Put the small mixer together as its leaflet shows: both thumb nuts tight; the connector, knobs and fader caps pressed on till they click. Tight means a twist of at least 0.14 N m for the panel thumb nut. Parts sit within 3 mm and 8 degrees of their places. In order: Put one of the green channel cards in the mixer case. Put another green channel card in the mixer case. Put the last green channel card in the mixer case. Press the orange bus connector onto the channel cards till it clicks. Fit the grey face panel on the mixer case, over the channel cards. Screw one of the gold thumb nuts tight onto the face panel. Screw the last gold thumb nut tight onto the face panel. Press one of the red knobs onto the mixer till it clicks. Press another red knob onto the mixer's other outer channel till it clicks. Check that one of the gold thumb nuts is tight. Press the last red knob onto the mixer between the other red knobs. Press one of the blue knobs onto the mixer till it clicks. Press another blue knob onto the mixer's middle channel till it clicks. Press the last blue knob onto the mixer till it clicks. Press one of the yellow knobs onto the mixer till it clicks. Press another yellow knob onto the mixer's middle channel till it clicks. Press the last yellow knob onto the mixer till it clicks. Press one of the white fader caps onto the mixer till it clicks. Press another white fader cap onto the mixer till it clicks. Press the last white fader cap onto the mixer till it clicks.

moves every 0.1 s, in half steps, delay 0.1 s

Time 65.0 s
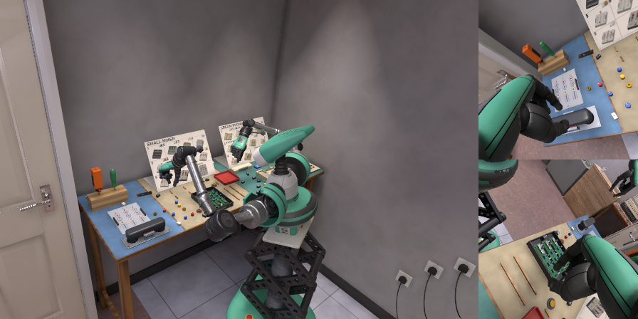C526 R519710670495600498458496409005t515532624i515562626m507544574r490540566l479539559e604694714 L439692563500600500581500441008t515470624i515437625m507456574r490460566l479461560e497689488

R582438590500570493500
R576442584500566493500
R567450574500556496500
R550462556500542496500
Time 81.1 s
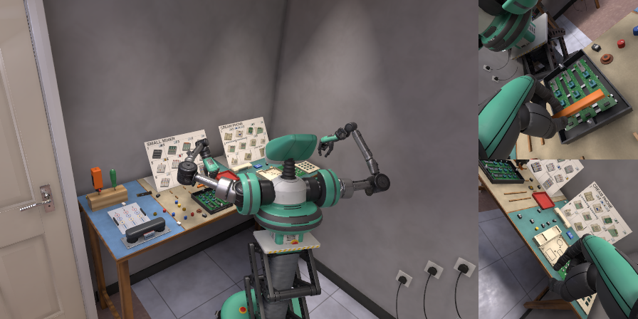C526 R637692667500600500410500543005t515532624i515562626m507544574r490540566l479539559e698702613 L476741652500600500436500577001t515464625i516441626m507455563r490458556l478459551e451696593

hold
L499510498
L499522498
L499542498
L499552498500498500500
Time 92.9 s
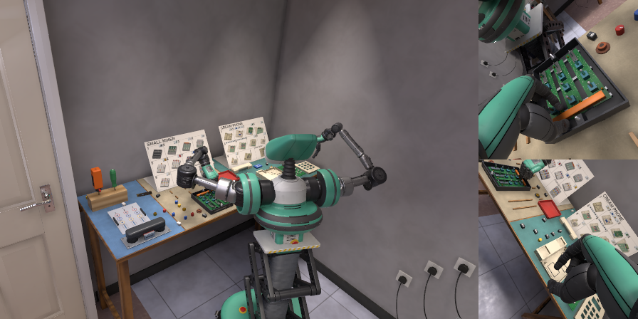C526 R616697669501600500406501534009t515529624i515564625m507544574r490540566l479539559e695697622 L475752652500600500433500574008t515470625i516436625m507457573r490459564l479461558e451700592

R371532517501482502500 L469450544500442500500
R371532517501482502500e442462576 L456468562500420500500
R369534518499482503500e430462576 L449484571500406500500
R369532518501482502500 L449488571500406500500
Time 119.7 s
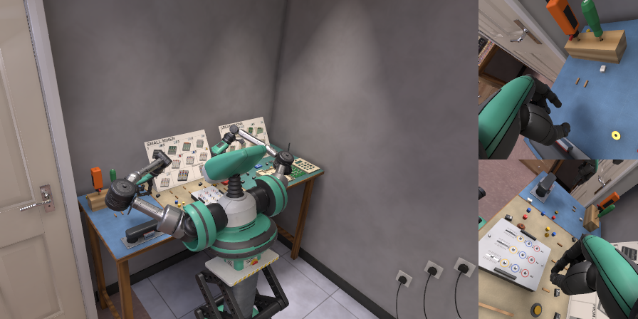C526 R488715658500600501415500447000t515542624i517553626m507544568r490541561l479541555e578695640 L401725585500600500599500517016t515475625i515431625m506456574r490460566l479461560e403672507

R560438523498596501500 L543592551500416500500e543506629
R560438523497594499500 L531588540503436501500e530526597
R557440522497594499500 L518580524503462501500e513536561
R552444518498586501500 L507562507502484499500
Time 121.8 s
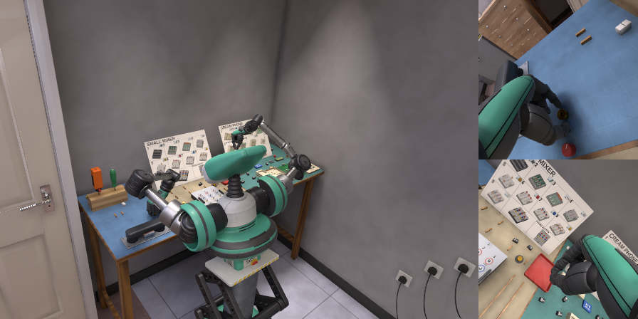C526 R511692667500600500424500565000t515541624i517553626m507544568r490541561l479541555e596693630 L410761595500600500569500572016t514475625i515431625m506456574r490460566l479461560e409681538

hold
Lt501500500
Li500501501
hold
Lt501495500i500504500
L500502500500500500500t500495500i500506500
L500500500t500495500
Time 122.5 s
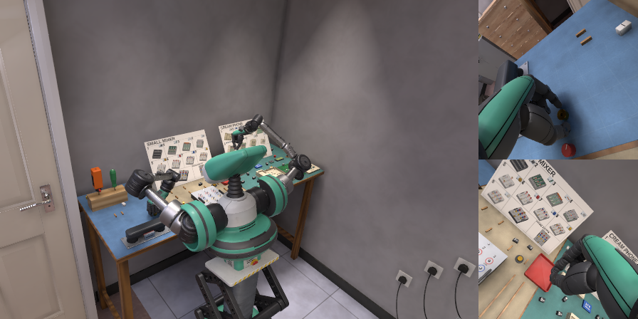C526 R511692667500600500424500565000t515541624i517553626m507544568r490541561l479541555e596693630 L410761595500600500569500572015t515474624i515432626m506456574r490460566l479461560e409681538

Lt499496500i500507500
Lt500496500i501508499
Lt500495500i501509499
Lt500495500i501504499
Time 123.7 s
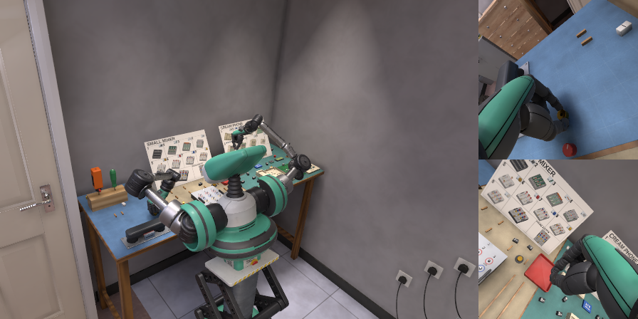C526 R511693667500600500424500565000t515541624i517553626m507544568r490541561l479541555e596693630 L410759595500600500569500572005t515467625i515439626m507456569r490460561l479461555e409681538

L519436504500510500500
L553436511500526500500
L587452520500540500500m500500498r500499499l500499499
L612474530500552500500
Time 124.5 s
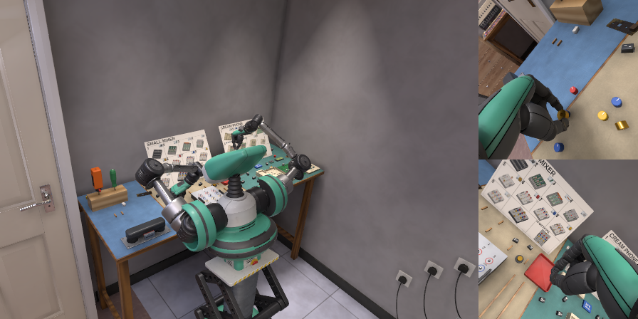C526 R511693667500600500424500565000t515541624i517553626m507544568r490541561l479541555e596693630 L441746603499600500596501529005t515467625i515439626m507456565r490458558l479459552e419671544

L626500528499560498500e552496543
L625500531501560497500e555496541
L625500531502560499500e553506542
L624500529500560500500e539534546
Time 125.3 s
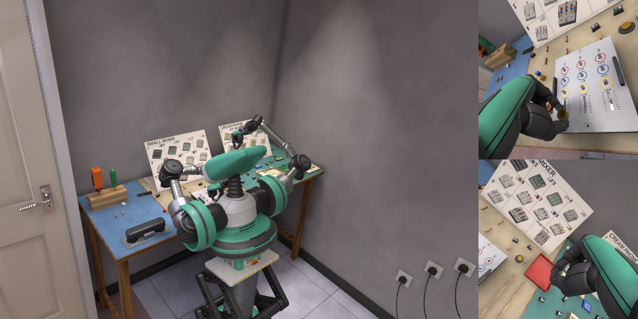C526 R511692667500600500424500565000t515541623i517553626m507544568r490541561l479541555e596693630 L489746615499600499587500451005t515467625i515439626m507456565r490458558l478459552e437679563

L534500509502516499500
L517498504502508499500
hold
hold
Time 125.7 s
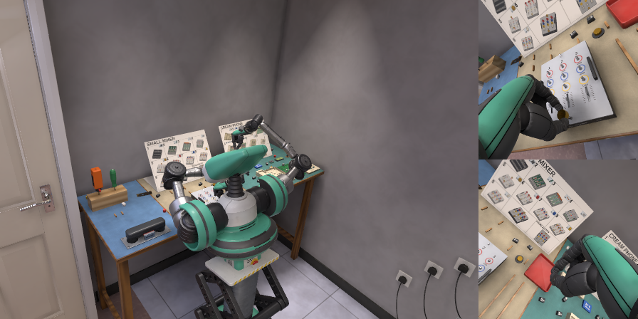C526 R511692667500600500424500565000t515541623i517553626m507544568r490541561l479541555e596692630 L496746616500600500581500442005t515467625i515439626m507456565r490458558l478459552e441684566

hold
L499500498
L501504497
Rt500504499 L502510499
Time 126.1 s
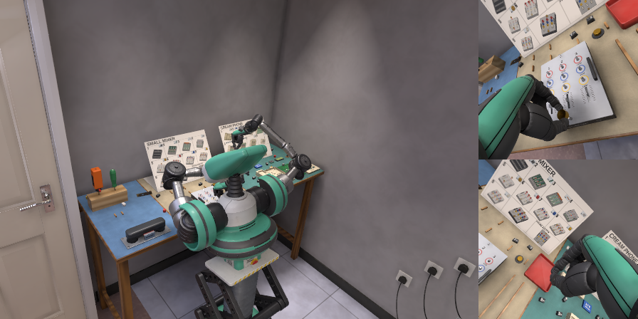C526 R511692667500600500424500565000t515541623i517553626m507544568r490541561l479541555e596692630 L496746617500600500581500442005t515467625i515439626m507456565r490458558l478459552e440684566

L502514499
L502516499
L502512499
L499508498
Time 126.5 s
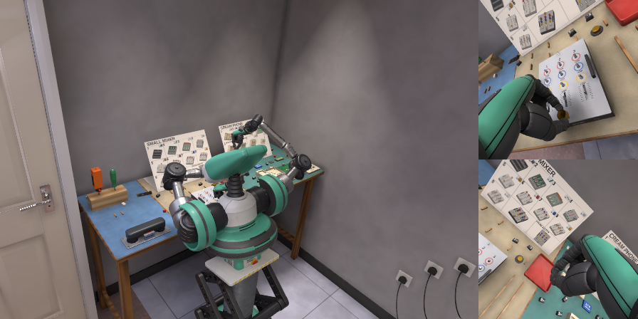C526 R511692667500600500424500565000t515541623i517553626m507544568r490541561l479541555e596692630 L496749616500600500581500442005t515467625i515439626m507456565r490458558l478459552e441685566

L497504499
L494506499e494514502
Le492522503
L497506499
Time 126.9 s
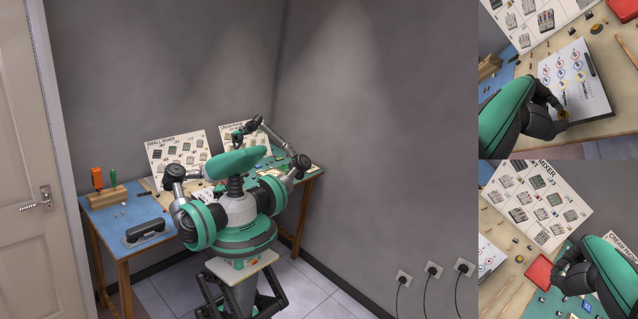C526 R511693667500600500424500565000t515541623i517553626m507544568r490541561l479541555e596692630 L496751616500600500581500442005t516467625i515439626m507456565r490458558l478459552e440686566

L500504500e499514503
L499506498
L500506500
L500506500
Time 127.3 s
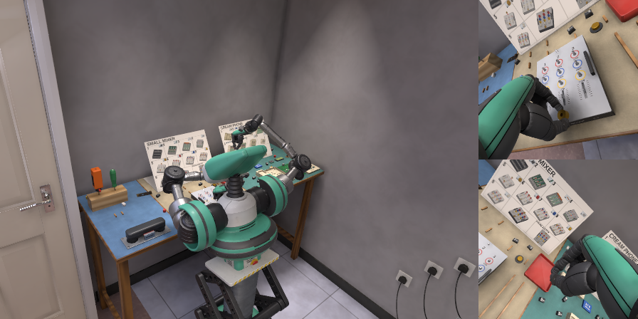C526 R511692667500600500424500565000t515541623i517553626m507544568r490541561l479541555e596692630 L496751616500600500581500442005t516468625i515440626m507456565r490458558l478459552e439690567

hold
L499502498
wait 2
L498502501500516500500t499490497m500499499r500499499
L498502501500536500500i501509498l500499499e468510487
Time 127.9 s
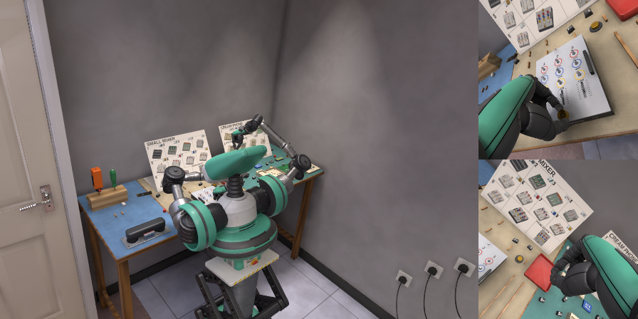C526 R511692667500600500424500565000t515541623i517553626m507544568r490541561l479541555e596692630 L496752616500600500581500442005t516468625i515440626m507456565r490458558l478459552e439690567

L497502499500568500500e442532476
L497502499500596500500m500500499r500499499e416542459
L498502501500614500500
L498502501502622499500
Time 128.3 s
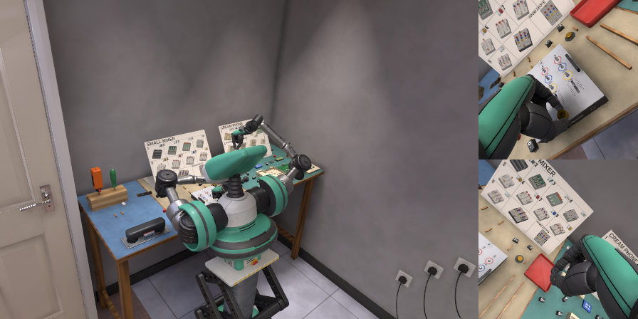C526 R511693667500600500424500565000t515541623i517553626m507544568r490541561l479541555e596693630 L496752616500600499550499414005t516467625i515440626m507455564r490457557l478458552e429695562

L498502501502620499500
L497502499502616499500
L497502499502610499500
L498502501502602499500
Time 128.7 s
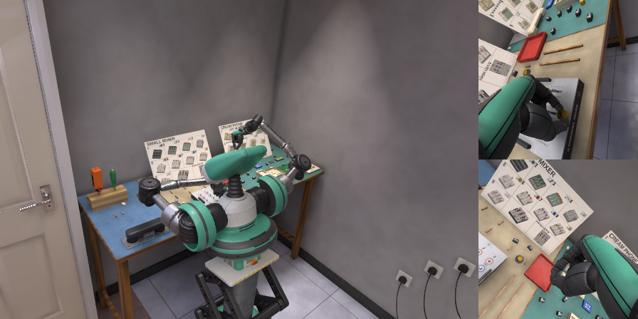C526 R511692667500600500424500565000t515541623i517553626m507544568r490541561l479541555e596693630 L496752616499600499471499404005t516467624i515439626m507455563r490457556l478458551e415699551

L498502501502598499500
L498502501500598500500
L498502501499600498500
L498504501499608498500t498491497i502511496l500500499e539536539
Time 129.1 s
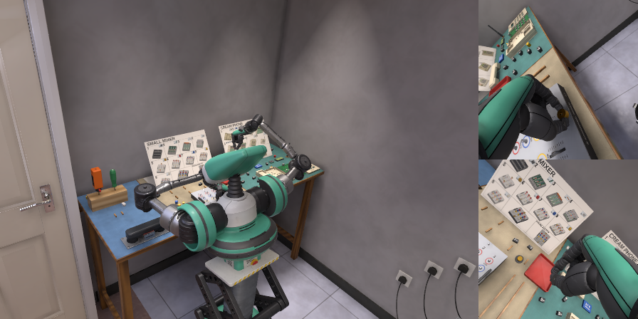C526 R511692667500600500424500565000t515541623i517553626m507544568r490541561l479541555e596693630 L496752616499600500417499445004t516466624i515439626m507455563r490457556l478458551e412705549

L500504500499618498500
L500502500500624500500e578512566
L501502497500626500500e591486570
L499500498498622501500e599470565
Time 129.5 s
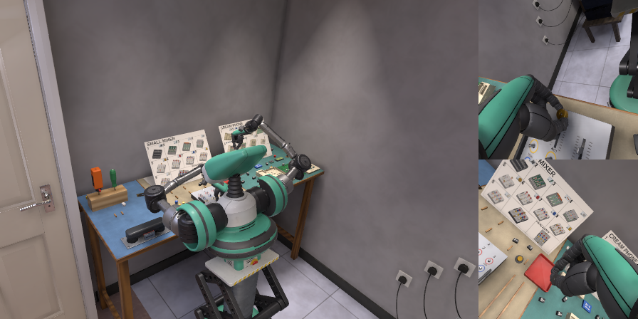C526 R511692667500600500424500565000t515541623i517553626m507544568r490541561l479541555e596693630 L496752616500600501402500520004t515466624i515438626m507455563r490457556l478458551e423711559

L501500497498618501500e604468557
L501500497498596501500
L501500497500568500500t502491498
L499500498500538500500
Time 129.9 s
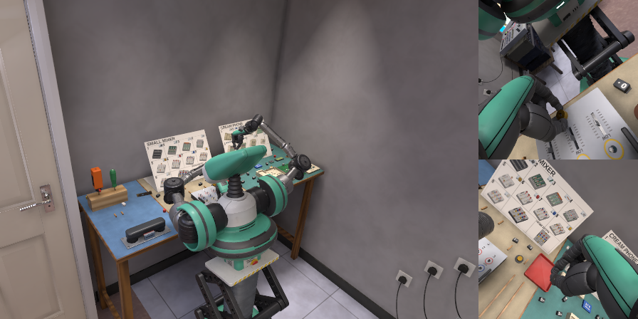C526 R511693667500600500424500565000t515541623i517553626m507544568r490541561l479541555e596693630 L496752616500600500444500583005t513467624i516439625m507455563r490457556l478458551e441706569

Li501509498
hold
hold
hold
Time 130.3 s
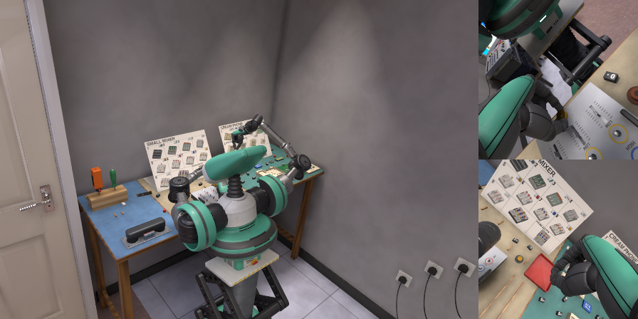C526 R511692667500600500424500565000t515541623i517553626m507544568r490541561l479541555e596693630 L496752616501600500459500591005t514468624i515440626m507455563r490457556l478458551e446705571

Lt501493498i501506498
Lt500498500i500501500
Lt500501500i500499500
Lt500501500i500499500
Lt500502500i500498500
Lt500502500i499497500
Lt501505500i500494500m500500502r500501502l500501501
Lt501503500i500496500m500500504r500502506l501503503
Lm500501504r500501504l501501504
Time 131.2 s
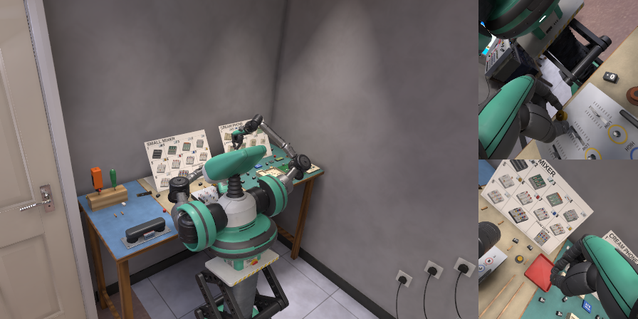C526 R511692667500600500424500565000t515541623i517553626m507544568r490541561l479541555e596693630 L496752616500600500459500591011t514472625i515435626m507455563r490457557l478458551e446706571

Lm499501507r500503504l501501503
Li500500499m499500504r500502504l501500505
Lm500499504r500501504
L500500500500496500500m500500502r500499503l500500504
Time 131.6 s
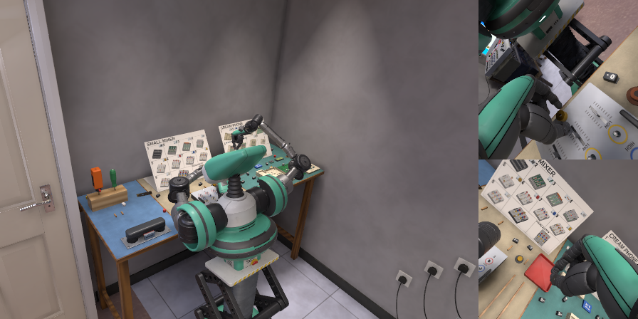C526 R511692667500600500424500565000t515541623i517553626m507544568r490541561l479541555e596693630 L496752616500600500459500591014t515473625i515433626m506456570r490460563l479461556e446706571

L500500500500482500500m500500502e484496494
L500500500500460500500i500501500m500500502
L498500501500428500500m500500502
L498500501500404500500e415506460
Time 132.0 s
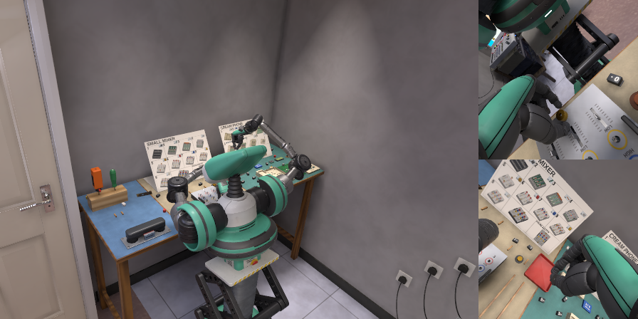C526 R511692667500600500424500565000t515541623i517553626m507544568r490541561l479541555e596693630 L496752616500600500447500585014t515474625i515433625m506456573r490460566l478461560e443705570

L498498501500386500500
L498498501502380499500e402488437
L500498500501378497500
L500496500501380497500e424458435
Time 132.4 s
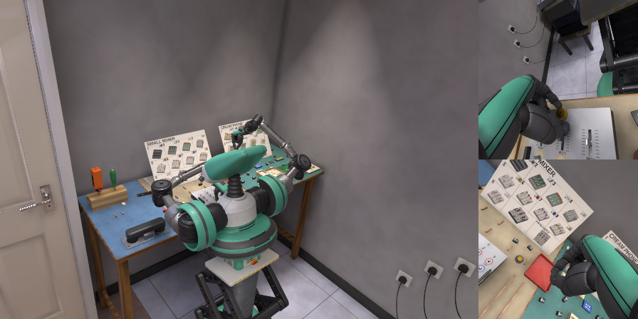C526 R511692667500600500424500565000t515541623i517553626m507544568r490541561l479541555e596693630 L496752617498600500404498528014t515473625i515433625m506456574r490460566l478461560e425705560

L500496500502388496500
L501496502503398498500e473412458
L503496501503408498500e499388469
L502496499502416499500
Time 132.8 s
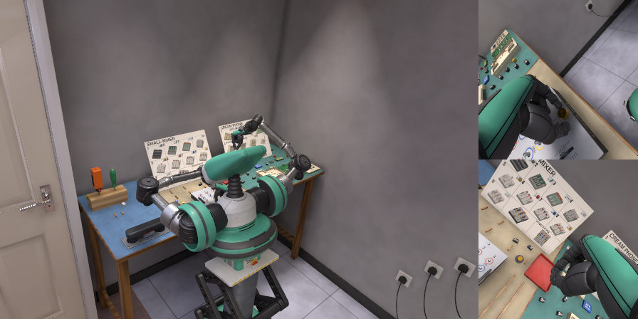C526 R511693667500600500424500565000t515541623i517553626m507544568r490541561l479541555e596693630 L496752617499600500412499452014t515473625i515433625m506456574r490460566l478461560e414694550

L501498497501422497500e526422493
L502500499499416498500e511490510
L500502500500406500500e505544526
L499500503500396500500
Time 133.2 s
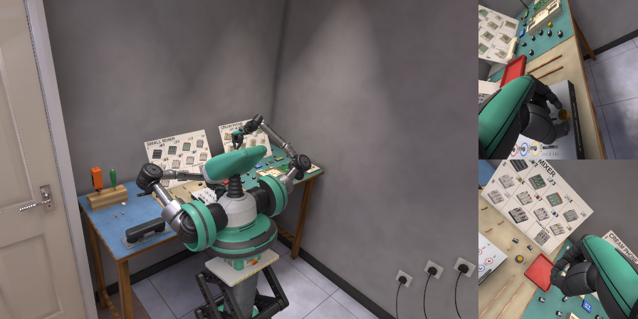C526 R511692667500600500424500565000t515541623i517553626m507544568r490541561l479541555e596693630 L496752617500600500453499412014t515473625i515433625m506456574r490460566l478461560e418679548

L499494503502388499500
Rt500503499 L503500498500382500500
L504500500501384502500e578528566
L502500499498394501500e571560561
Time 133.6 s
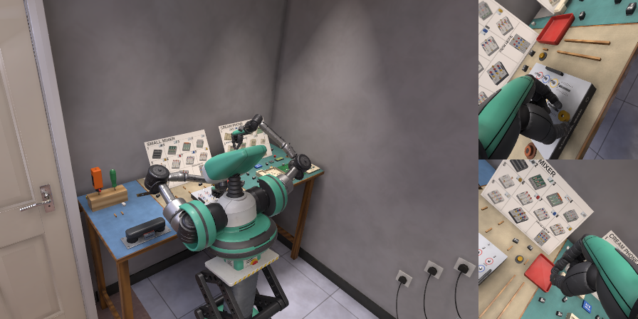C526 R511692667500600500424500565000t515541623i517553626m507544568r490541561l479541555e596692630 L496752617501600500526500403014t515473625i515433625m506456574r490460566l478461560e426684557

L499502498498420501500
L498500497497448502500
hold
L502500496498492501500
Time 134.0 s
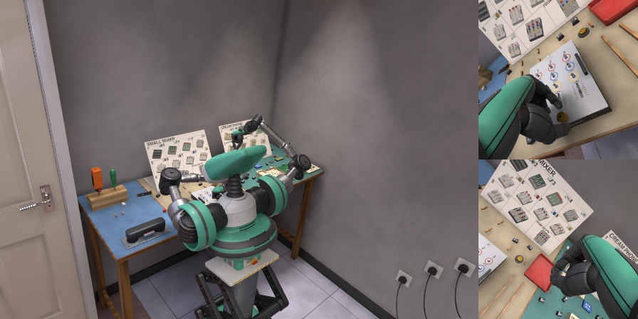C526 R511693667500600500424500565000t515541623i517553626m507544568r490541561l479541555e596693630 L496752617500600501574500433014t515473625i515433625m506456574r490460566l478461560e437692566

hold
hold
L499500498
L498500497
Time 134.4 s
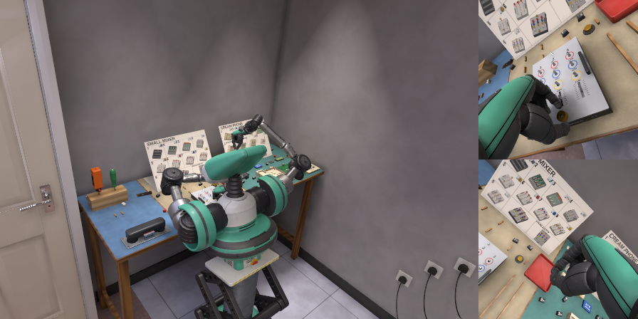C526 R511692667500600500424500565000t515541623i517553626m507544568r490541561l479541555e596693630 L496752617500600500577500436014t515473625i515433625m506456574r490460566l478461560e438692567

L498500497
hold
hold
Lt501496500i500502500
Lt501494499i500504500
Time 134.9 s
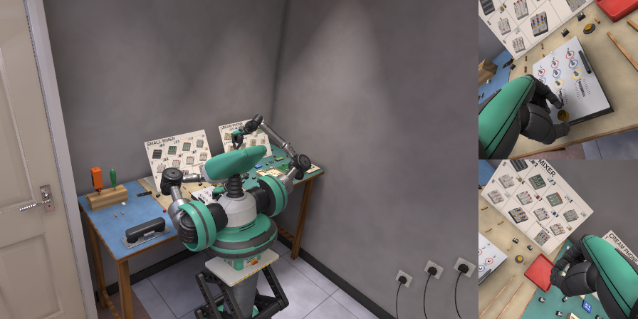C526 R511692667500600500424500565000t515541623i517553626m507544568r490541561l479541555e596693630 L496752616500600500576500436013t515473625i515433625m506456574r490460566l478461560e437692567

Lt500494500i500504500
Lt500499500i500504500
Li500504500
Li500504500
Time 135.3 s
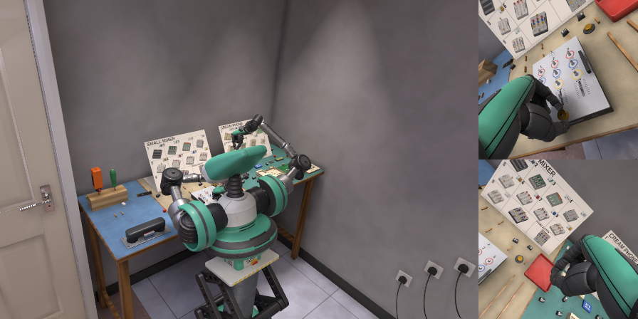C526 R511692667500600500424500565000t515541623i517553626m507544568r490541561l479541555e596693630 L496752616500600500576500436008t515470625i516438625m506456574r490460566l478461560e437692567

hold
Lt500493499i500503499
Lt501489497i501507497m500500497r500500497l501500497
hold
L499500498500502500500t501489497i501508498m500500497r500500497
L500498500500516500500m500500497r500500497l501500498
